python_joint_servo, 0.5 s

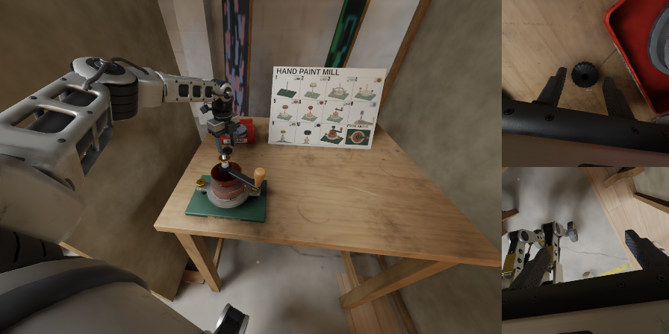R joints 18 130 -22 131 121 -66 20, 269 -380 155, 0 0 -100, 0 -100 0, 110. L joints 99 39 -120 57 -70 74 83, 566 349 32, 0 0 -100, 94 -34 0, 54. Torso joints 373. Base. Head 25 42. Camera 116 35 413, 67 31 -67, 42 -91 0
right.servo_j([0.306, 2.272, -0.392, 2.281, 2.105, -1.158, 0.346])
right.gripper.move(0.110)
left.servo_j([1.726, 0.676, -2.099, 0.990, -1.220, 1.289, 1.451])
left.gripper.move(0.054)
torso.move(0.373)
base.move(0.000, 0.000, 0.000)
head.move(0.435, 0.736)

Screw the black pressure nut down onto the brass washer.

left.servo_j([1.691, 0.670, -2.099, 0.977, -1.224, 1.258, 1.447])
head.move(0.434, 0.736)
